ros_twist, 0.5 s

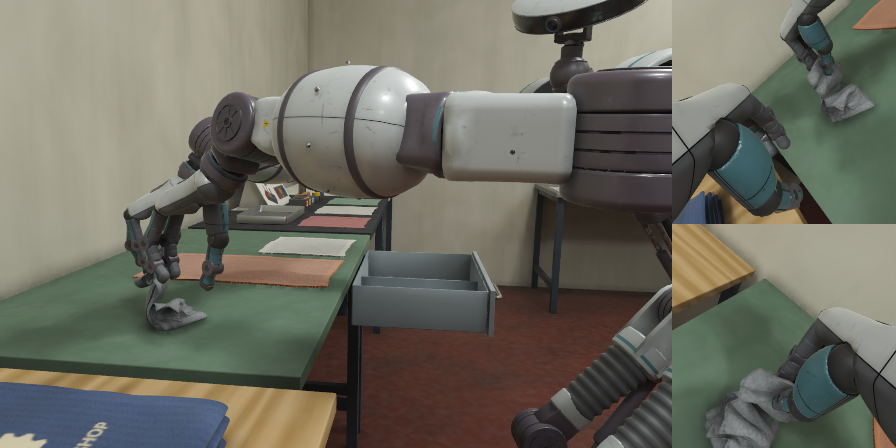R 934 17 910, 3 -1 -100, 100 -4 3, 2, tips 20 44 154, 29 65 155, 6 67 156. L 827 226 945, 7 -5 -100, -87 49 -9, 48, tips 21 -24 153, 30 -92 155, 6 -93 154. Base. Camera 656 1049 1149, -6 -99 -16, -100 6 1

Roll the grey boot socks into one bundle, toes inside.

right_twist: {linear: {x: -0.115, y: 0.020, z: -0.046}, angular: {x: -0.09, y: -0.43, z: -0.53}}
right_gripper: {position: 0.000}
right_thumb: {thumb_x: 0.000, thumb_y: 0.000, thumb_z: 0.000}
right_index: {index_x: 0.000, index_y: 0.000, index_z: 0.000}
right_middle: {middle_x: 0.000, middle_y: 0.000, middle_z: 0.000}
left_twist: {linear: {x: -0.011, y: 0.062, z: 0.011}, angular: {x: 0.06, y: 0.11, z: -0.02}}
left_gripper: {position: 0.048}
left_thumb: {thumb_x: 0.000, thumb_y: 0.000, thumb_z: 0.000}
left_index: {index_x: 0.000, index_y: 0.000, index_z: 0.000}
left_middle: {middle_x: 0.000, middle_y: 0.000, middle_z: 0.000}
cmd_vel: {linear: {x: 0.000, y: 0.000}, angular: {z: 0.000}}
